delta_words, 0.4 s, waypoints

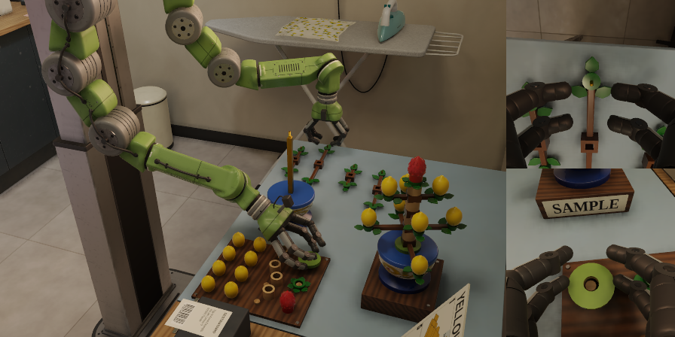R 93 854 1003, 73 55 -40, -48 0 -88, 33, tips 18 -25 146, 18 24 145, -18 33 146, -18 -32 146. L 188 864 1548, 0 100 0, 93 0 -36, 35, tips 18 26 131, 18 -25 130, -18 -25 131, -18 25 130. Base. Camera 899, -3 52 85, 100 5 0

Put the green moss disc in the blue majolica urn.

R right 4 up 137 away 64 ccw 6 close 1t500500500i500500500m500493499r500507499 L right 0t500500500i500500500m500500500r500500500 B500500500
